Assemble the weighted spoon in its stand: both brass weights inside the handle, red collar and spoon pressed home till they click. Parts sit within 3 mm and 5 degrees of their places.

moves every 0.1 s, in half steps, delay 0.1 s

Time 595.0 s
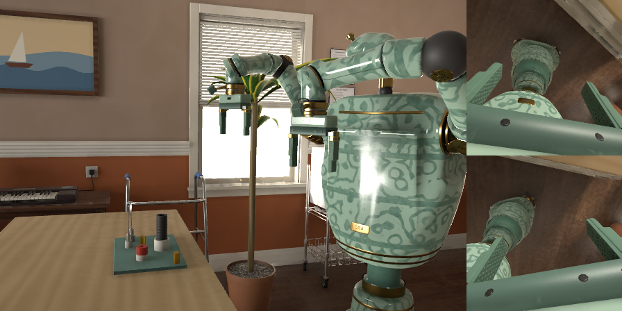C506 R501514575500600500435500576110e544452632 L549530491500600500436500577110e599469440

hold
B501500500
B504501500
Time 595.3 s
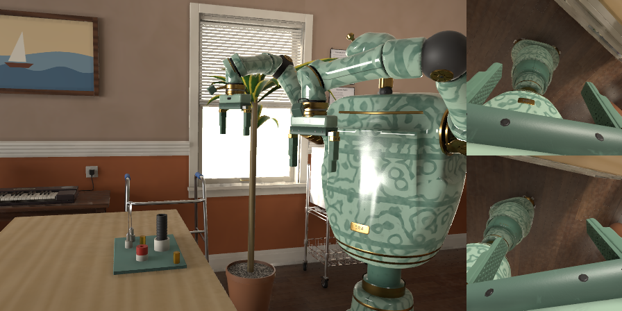C506 R501514575500600500435500576110e544452632 L549530491500600500436500577110e599469440

L500500500 B508503500
R500500497 B512504500
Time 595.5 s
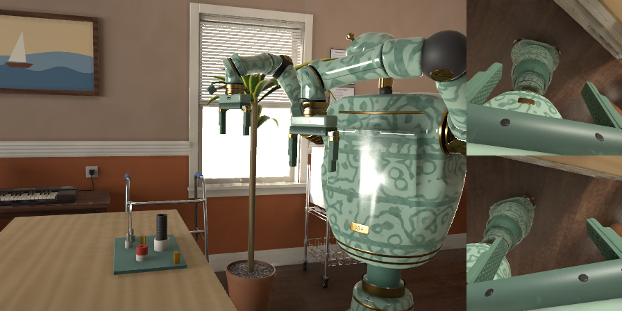C506 R500514574500600500435500576110e544452631 L548530490499600499436500577110e599469439

B516505500
B520506500
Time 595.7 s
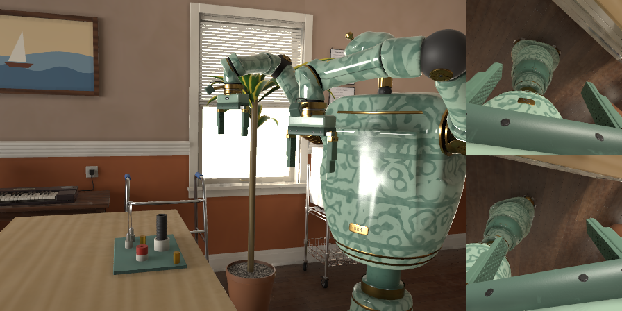C506 R499514572500600500435500576110e543452629 L547530488500600499436500577110e597469437

B523507500
B525508500
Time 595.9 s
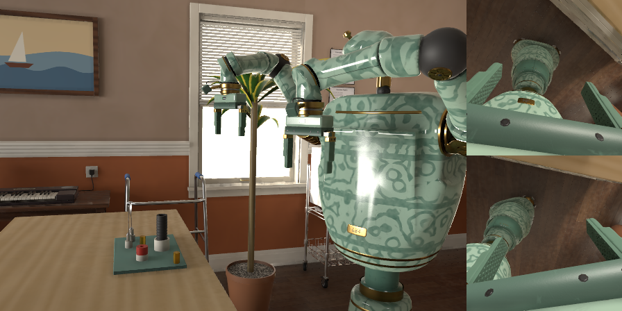C506 R496514567500600500435500576110e540452625 L544530483500600499436500577110e595469433

B527509500
B529509500
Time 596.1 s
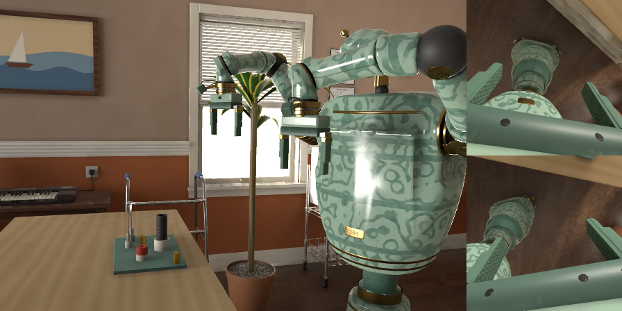C506 R493514562500600500435500576110e537452620 L540531478500600499436500577110e592469428

B531509500
B531509500
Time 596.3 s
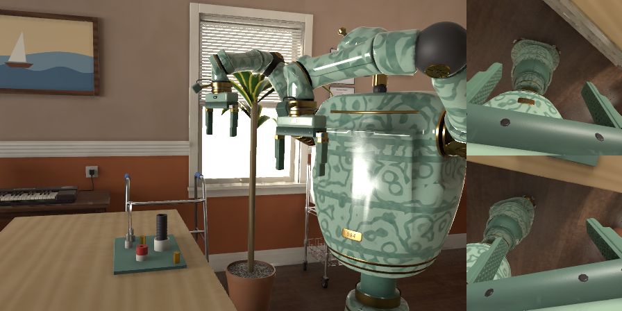C506 R490514558500600500435500576110e534452615 L538530474500600500436500577110e588469423

B531510500
B531510500
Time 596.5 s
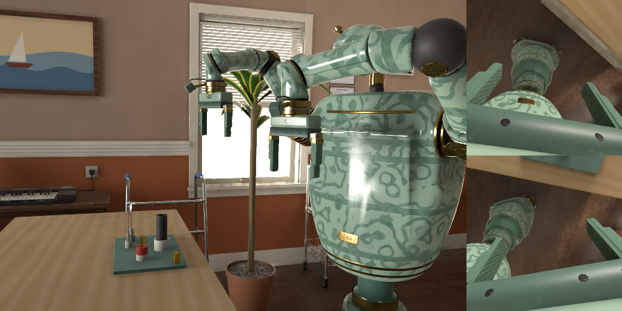C506 R486514552500600500435500576110e530452609 L534531468500600500436500577110e585469417

B529509500
B527508500
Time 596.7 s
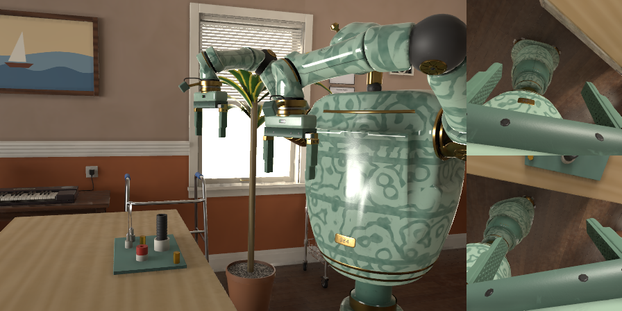C506 R482514544500600500435500576110e526452603 L529531460500600500436500577110e581469411

B525508500
B523507500
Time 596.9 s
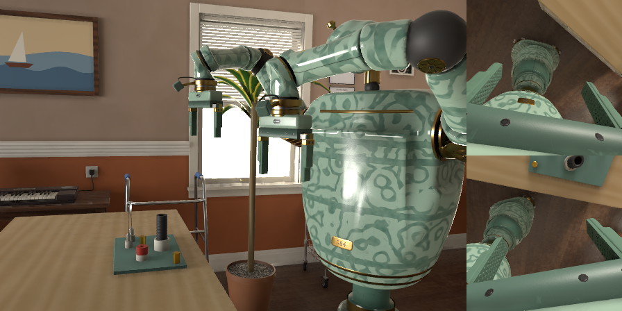C506 R478514539500600500435500576110e523452598 L526531455500600500436500577110e577469406

B520506500
B517505500
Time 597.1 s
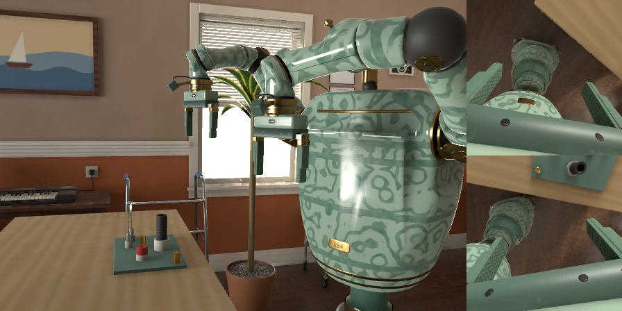C506 R475514535500600500435500576110e520452593 L523531451500600500436500577110e575469401

B513504500
B509503500
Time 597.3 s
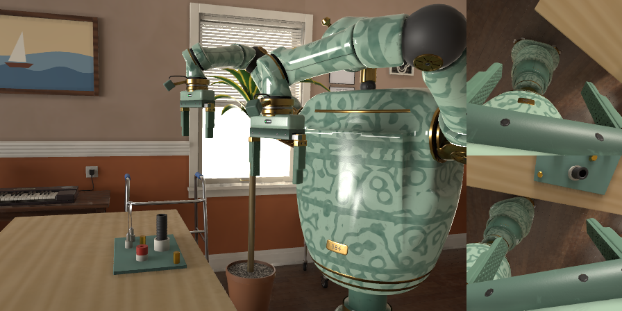C506 R473514532500600500435500576110e518452590 L521531448500600500436500577110e572469398

hold
hold
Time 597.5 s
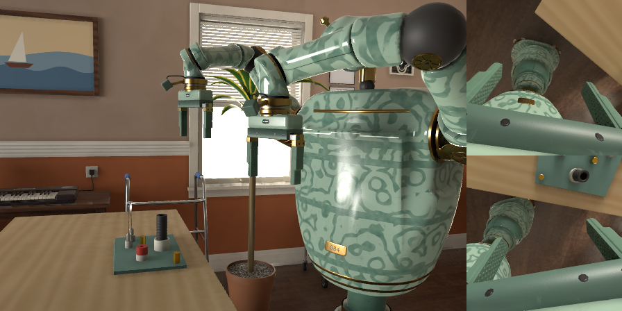C506 R472514531500600500435500576110e516452588 L520531447500600500436500577110e571469396

hold
hold
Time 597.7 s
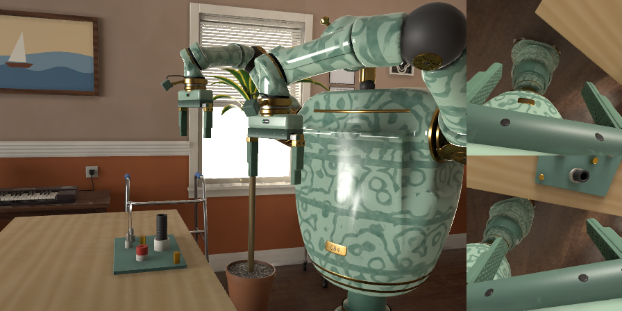C506 R473514531500600500435500576110e516452588 L520531447500600500436500577110e571469396

hold
hold
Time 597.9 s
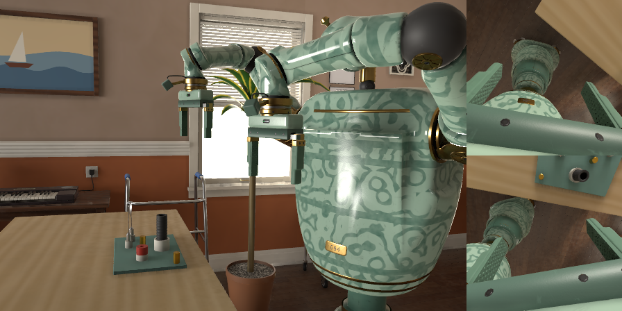C506 R473514531500600500435500576110e516452588 L520531447500600500436500577110e571469396

hold
hold
R497522498e480518510
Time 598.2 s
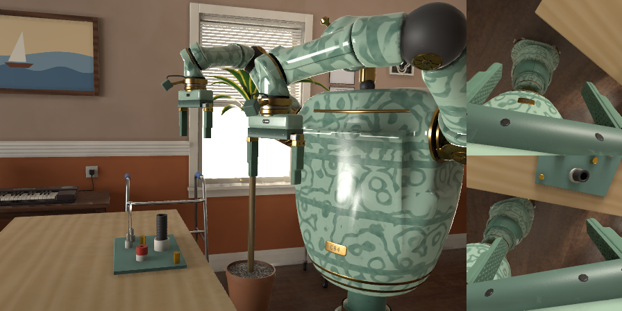C506 R473514531500600500435500576110e516452588 L520531447500600500436500577110e571469396

R493550492500502500492e458538516
R487576490500504500500e449544512
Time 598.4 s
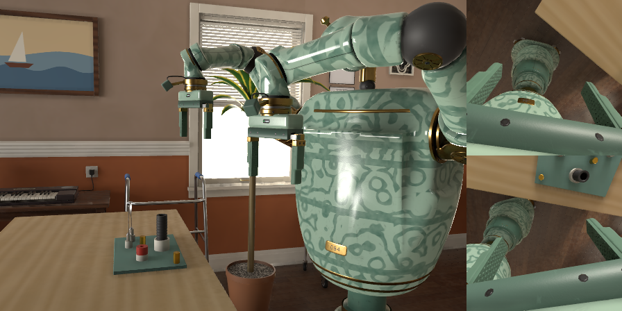C506 R473516531500600500435500576110e515453589 L521530447499600500436500577110e571469396

R486592489500504500483e446542505
R487598488500504500500e443542500
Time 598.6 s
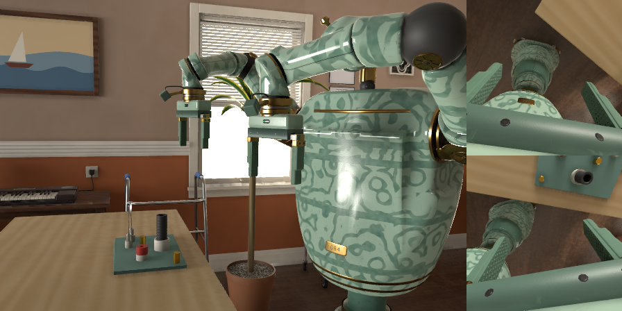C506 R471524530500600500437500577102e509458590 L520531447500600500436500577110e571469396

R487600488500504500483e442546497
R484600488499504502500
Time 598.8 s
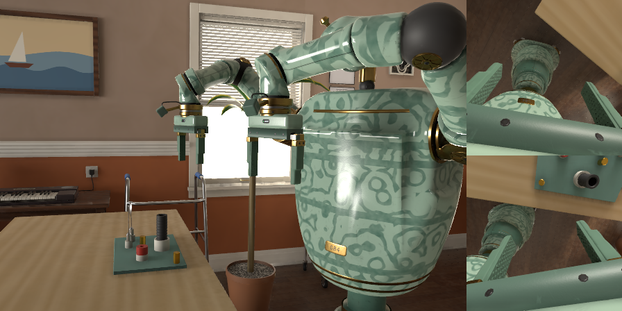C506 R469535528501600500438500578085e503462590 L520530447500600500436500577110e571469396

R484602488499504502483
R484602488499506502500
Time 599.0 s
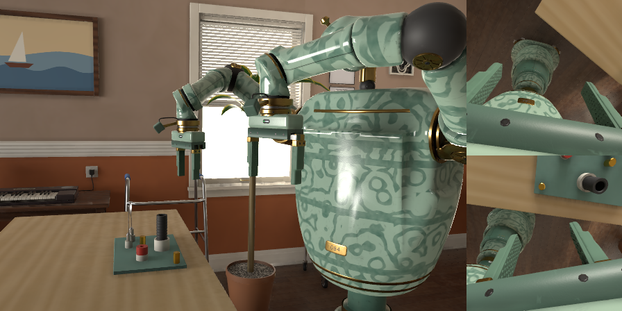C506 R468545527501600500439500579068e496468589 L521531447500600500436500577110e571469396

R485600486499506502489
R485600486499504502500
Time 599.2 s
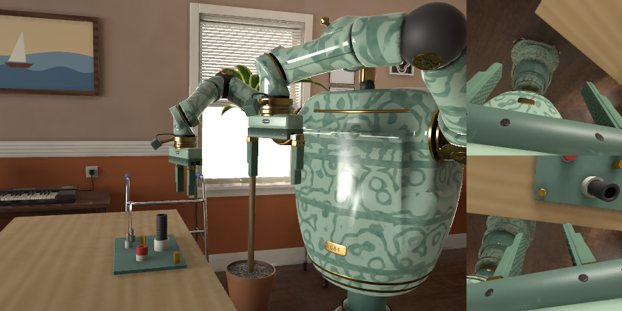C506 R466557526501600500441500581051e490474587 L520531447500600499436500577110e571469396

R484602488502504501500
R484600488502504501500
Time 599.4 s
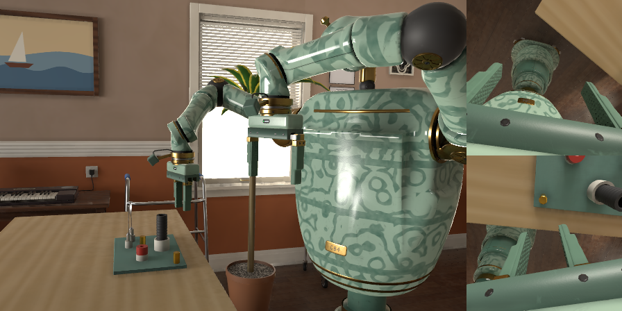C506 R464568524501600500442501581040e485481586 L520531447500600499436500577110e571469396

R486596489499504502500
R490576493
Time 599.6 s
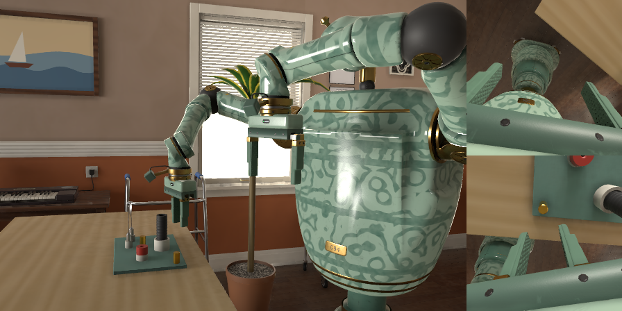C506 R462579523501600501443500582040e480487582 L520531447500600499436500577110e571469396

R495552496499502502500
R497528498
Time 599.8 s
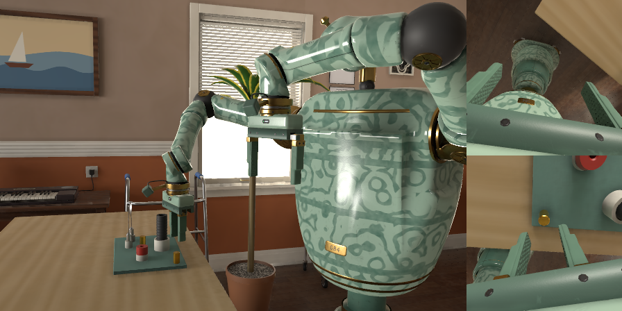C506 R461588522501600501444500583040e476490578 L520531447500600499436500577110e571469396

hold
hold
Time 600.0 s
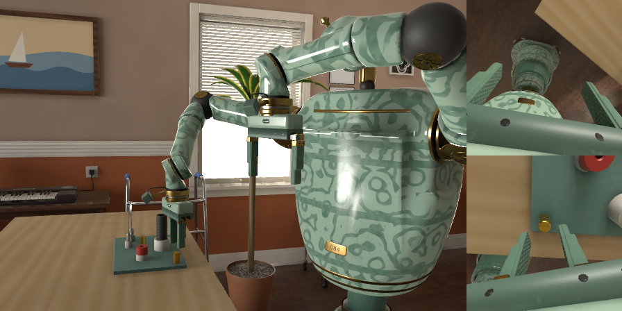C506 R461591522500600501445500583040e475491576 L520531447500600499436500577110e571469396

hold
hold
hold
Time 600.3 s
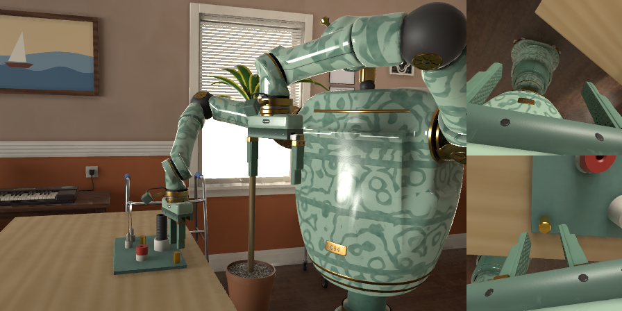C506 R461591522500600500445500583040e475491576 L520531447500600500436500577110e571469396

R500514500
R500530500
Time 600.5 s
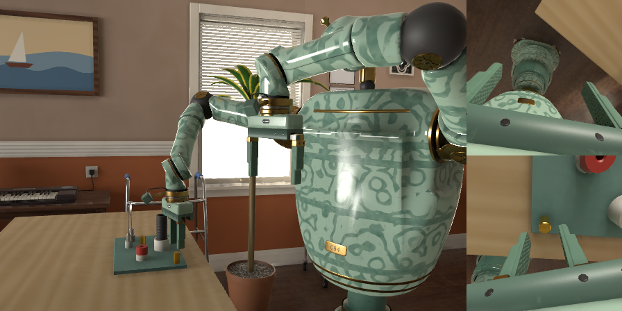C506 R461591521500600500445500583040e475491576 L520531447500600500436500577110e571469396

R499532502
R500526500
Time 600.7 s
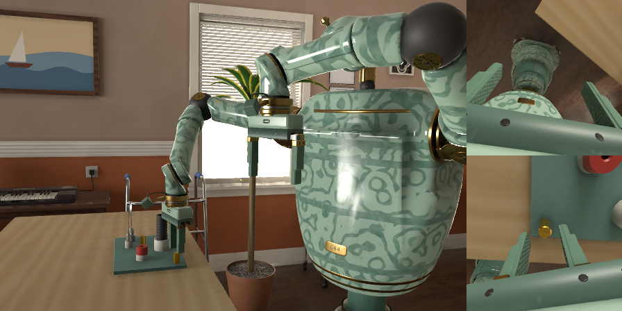C506 R461595522500600500445500584040e474492574 L520531447500600500436500577110e571469396

R500514500
hold
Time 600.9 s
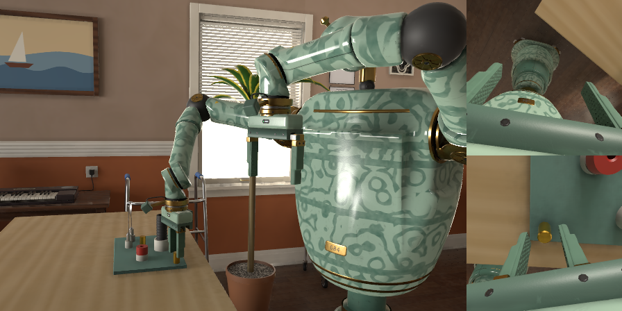C506 R460598521500600500445500583040e472493572 L520531447500600500436500577110e571469396

hold
R502500501500500500460
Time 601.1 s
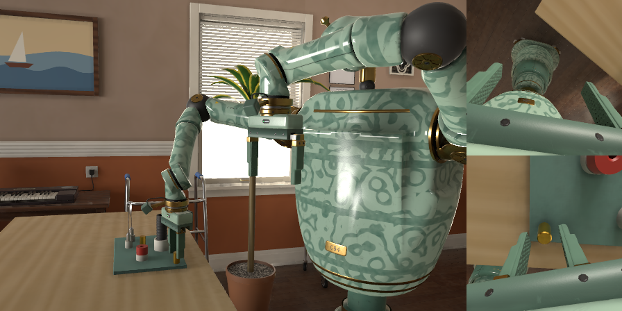C506 R460598521500600500445500584040e472493572 L520531447500600500436500577110e571469396

hold
hold
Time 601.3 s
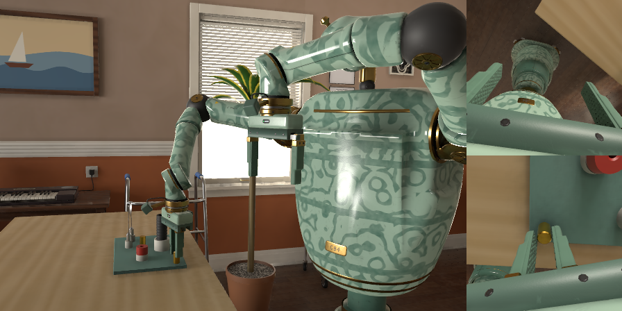C506 R460598522500600500445500584018e472493572 L520531447500600500436500577110e571469396

hold
R500496500
R500478500500502500500e510500520
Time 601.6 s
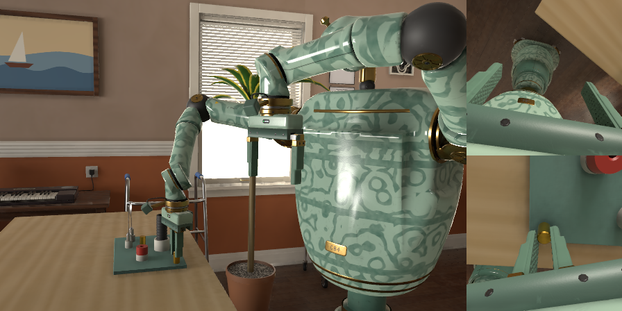C506 R460598522500600500445500584017e472493572 L520531447500600500436500577110e571469396

R498456503500504500500e519494534
R491434518500510500500e534490555
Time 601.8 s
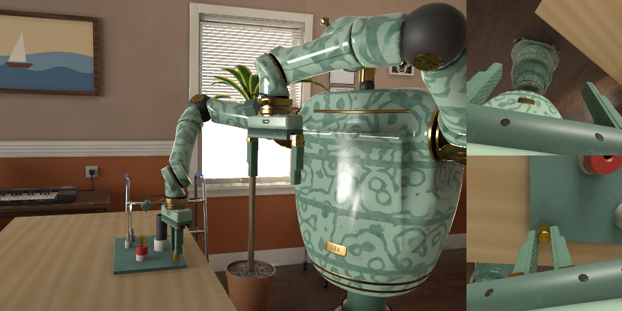C506 R460595522500600500446500584017e473493574 L520531447500600500436500577110e571469396

R483420533500516500500e544496565
R478426543500518500500e546488559
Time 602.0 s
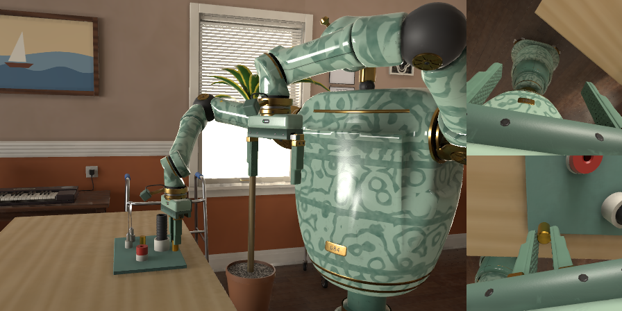C506 R459587524500600500449500586017e477492580 L520530447500600500436500577110e571469396

R472434551502518501500e540464537
R468440561503518500500e536442519
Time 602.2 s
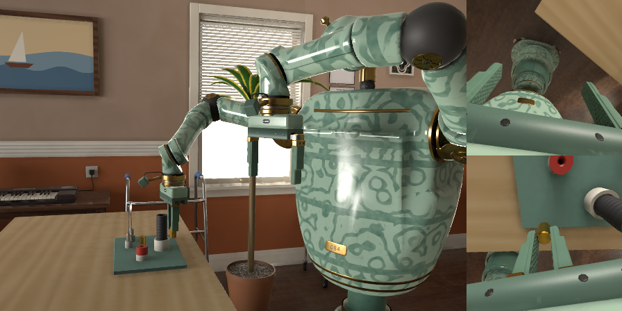C506 R456580529500600499455501589017e482492587 L521531447500600500436500577110e571469396

R463440570503518500500
R460446575503520500500
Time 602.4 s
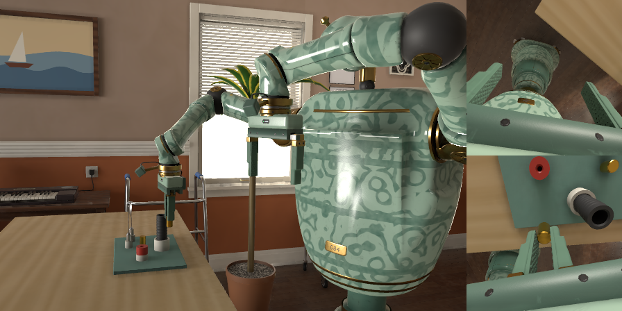C506 R453574535500600499461501592017e486486589 L520531447500600500436500577110e571469396

R460452575502518501500
R469476559502514501500
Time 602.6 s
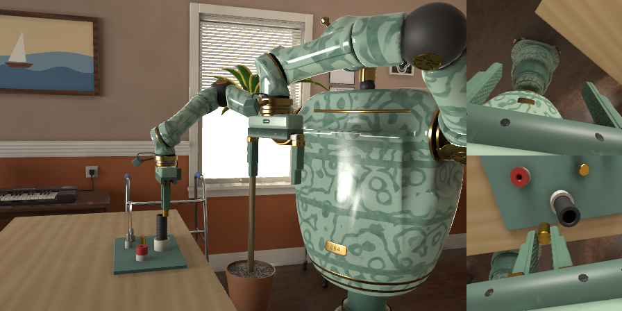C506 R448568543500600500468500595017e490479590 L521531447500600500436500577110e571469396

R481500539502508501500
R491510518500504500500
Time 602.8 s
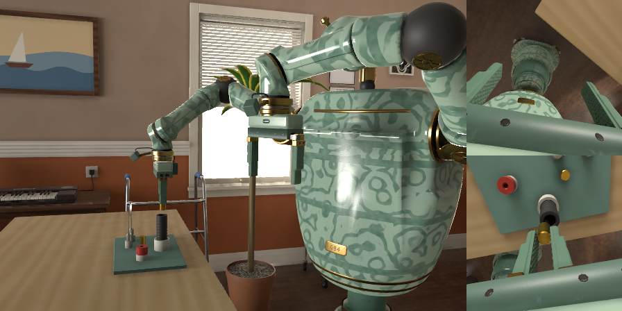C506 R446566548500600499471501596017e492476591 L520531447500600500436500577110e571469396

R495504506500502500500
hold
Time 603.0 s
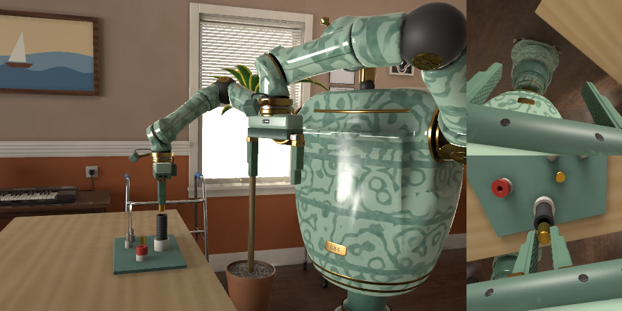C506 R445568550500600499473501596017e493477592 L520531447500600500436500577110e571469396

hold
hold
hold
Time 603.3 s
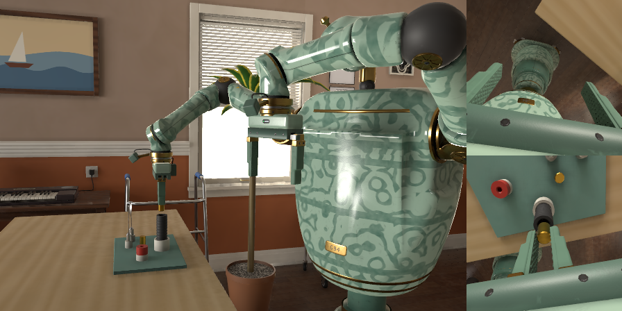C506 R444567550500600500473500596017e492477591 L520531447500600500436500577110e571469396

R503508500
R504518498
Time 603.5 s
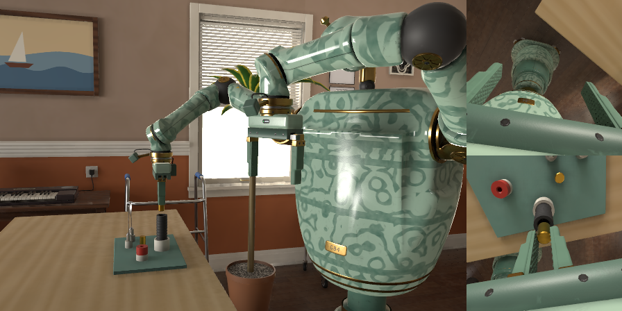C506 R444568550500600500473500596017e492477591 L520531447500600500436500577110e571469396

R504526498
R503528500
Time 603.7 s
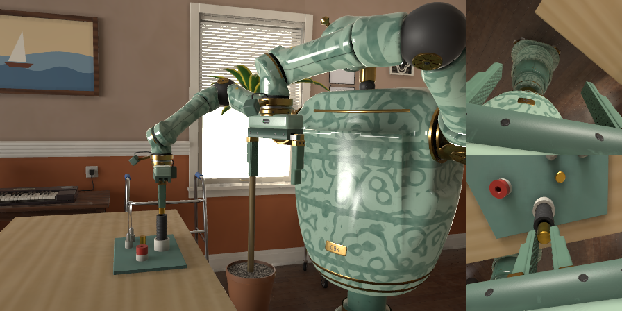C506 R445570550500600500473500596017e492478591 L520531447500600500436500577110e571469396

R502526501
R502520501
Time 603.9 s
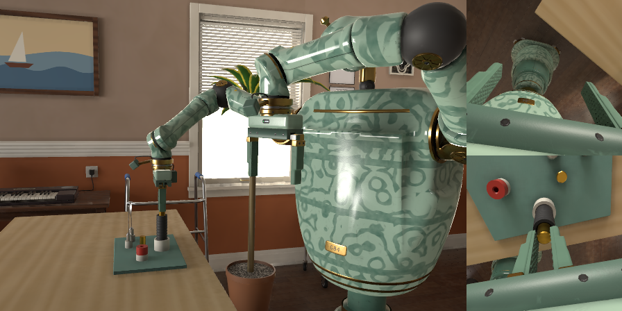C506 R445574550500600500473500596017e491480592 L520531447500600500436500577110e571469396

R503510500
R500502500
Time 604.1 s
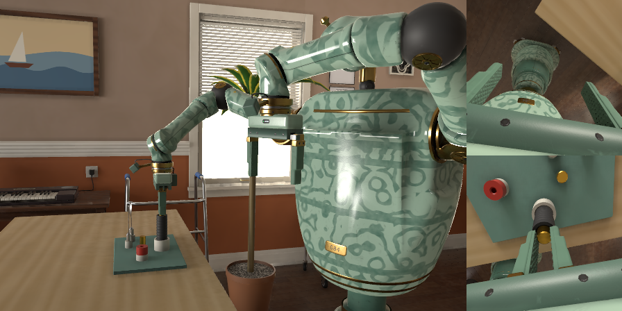C506 R445576550500600500473500596017e490482592 L520531447500600500436500577110e571469396

hold
hold
hold
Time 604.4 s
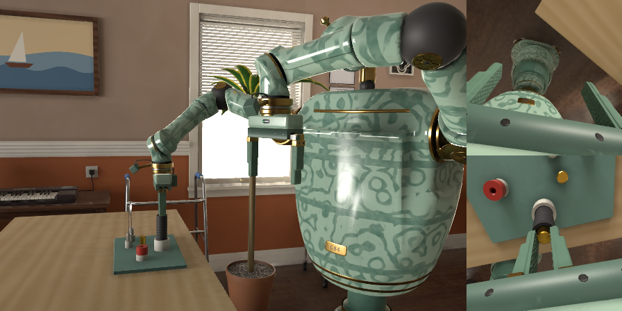C506 R445576550500600500473500596017e490482592 L520531447500600500436500577110e571469396

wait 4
R503498500500500500514
hold
R500498500
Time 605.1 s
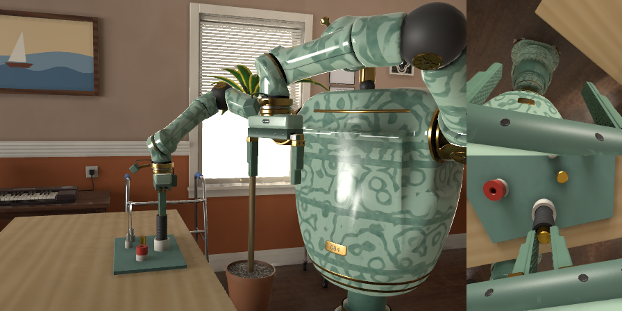C506 R445576550500600500473500596026e490482592 L520531447500600500436500577110e571469396

R500498500
R496488502
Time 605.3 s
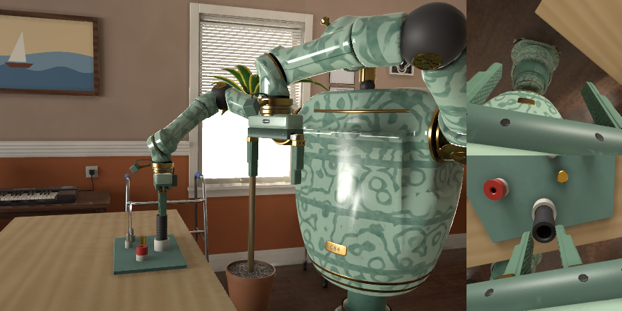C506 R445576550500600500473500596031e490482592 L520531447500600500436500577110e571469396

R488470506500502503500
R465474517500508507505
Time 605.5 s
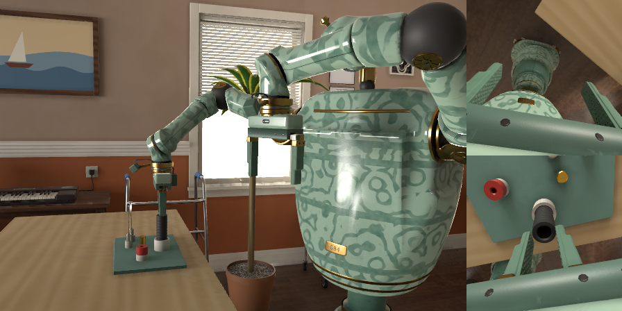C506 R445575550500600500473500596031e490482592 L520531447500600500436500577110e571469396

R433502530499516512500
R423540533496522515503
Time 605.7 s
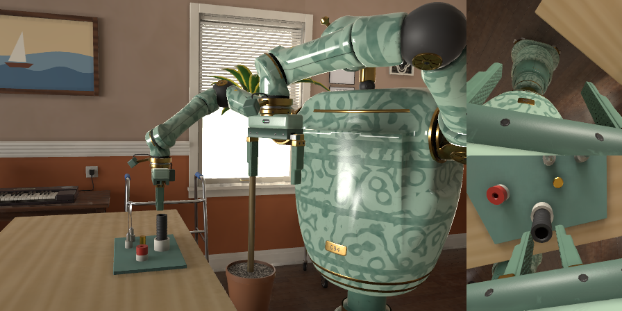C506 R441571552497600500476500597036e491480592 L521531447500600500436500577110e571469396

R441574526498522516500
R465582514498518516500
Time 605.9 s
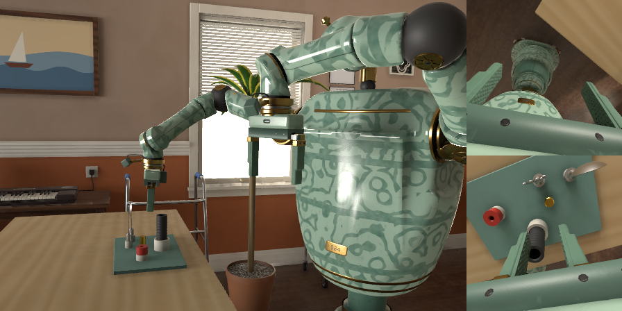C506 R433575555493600499484500599039e489486592 L521531447500600500436500577110e571469396

R486568505499512512500
R497544500498508506500
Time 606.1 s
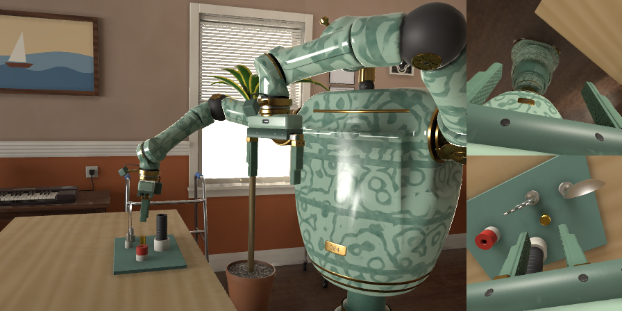C506 R428584557487599499491500600039e487493593 L520531447500600500436500577110e571469396

hold
R502504501
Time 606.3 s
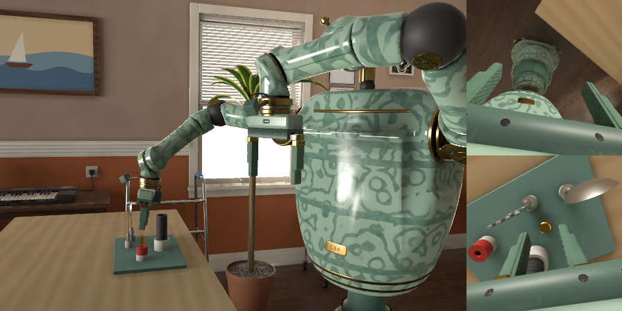C506 R428589557485599499494500600039e487497593 L521531447500600500436500577110e571469396

hold
hold
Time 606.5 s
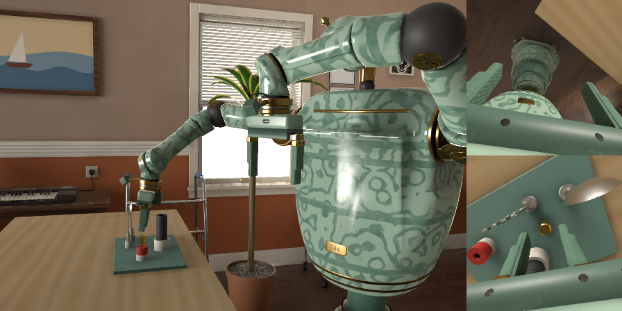C506 R428590557485599499494501600039e487497593 L520531447500600500436500577110e571469396

R500516500
R500534500
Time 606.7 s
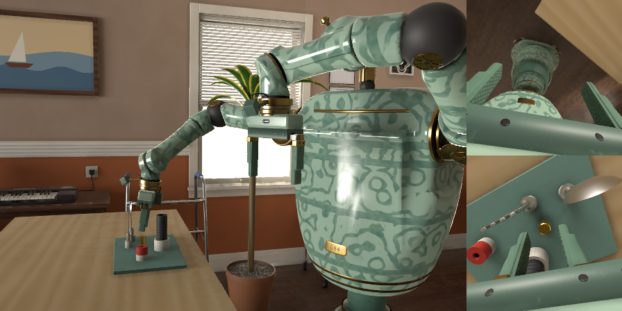C506 R428590557485599499494500600039e487497593 L520531447500600500436500577110e571469396

R500540500
R500532500502498501500
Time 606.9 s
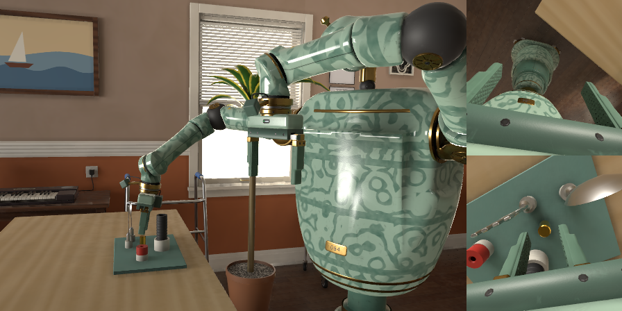C506 R428594557485599499494501600039e486501593 L521531447500600500436500577110e571469396

R500518500
hold
